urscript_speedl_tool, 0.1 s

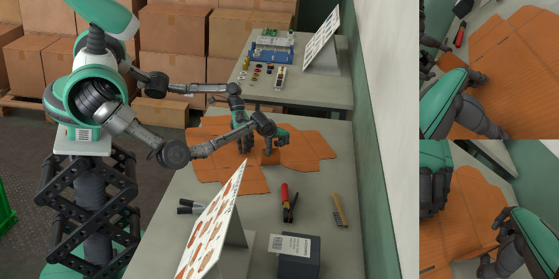R 260 933 1569, 13 99 8, 57 -14 81, 30, tips 16 16 107, 16 78 108, 6 44 74, -10 40 66, -21 39 59. L 130 979 1694, 3 100 -3, -25 3 97, 96, tips 15 13 123, 21 -106 124, 4 -107 125, -13 -107 122, -28 -104 102. Base. Camera 993, 1 49 87, 100 -2 0

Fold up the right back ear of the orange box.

speedl(in_tool([0.101, 0.086, 0.076, 0.07, -0.01, 0.36]), a=5) # right
rq_move(174) # right
set_thumb([0.000, 0.000, 0.000]) # right
set_index([0.000, 0.000, 0.000]) # right
set_middle([0.000, 0.000, 0.000]) # right
set_ring([0.000, 0.000, 0.000]) # right
set_little([0.000, 0.000, 0.000]) # right
speedl(in_tool([0.000, 0.000, 0.000, 0.00, 0.00, 0.00]), a=5) # left
rq_move(17) # left
set_thumb([0.000, 0.000, 0.000]) # left
set_index([0.000, 0.000, 0.000]) # left
set_middle([0.000, 0.000, 0.000]) # left
set_ring([0.000, 0.000, 0.000]) # left
set_little([0.000, 0.000, 0.000]) # left
set_base([0.000, 0.000, 0.00])
